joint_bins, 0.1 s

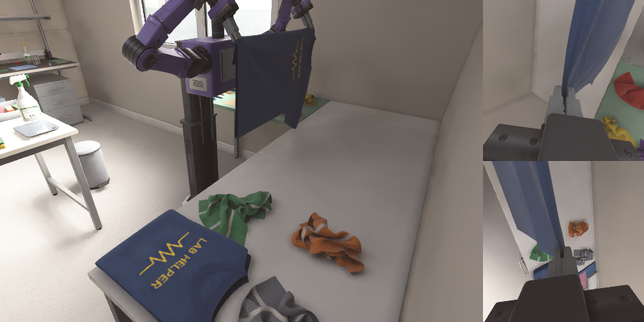R joints 150 78 91 126 -17 -140 17, 351 -301 1315, 57 -3 -82, 82 -4 57, 4. L joints 146 80 90 120 -27 -131 -3, 392 326 1315, 57 -3 -82, -82 5 -57, 8. Torso joints 778. Base. Camera 908 -1155 1416, -46 73 -50, 85 53 0

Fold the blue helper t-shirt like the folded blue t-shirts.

129 129 128 129 130 127 129 3 129 129 128 129 130 126 130 22 128 128 128 128
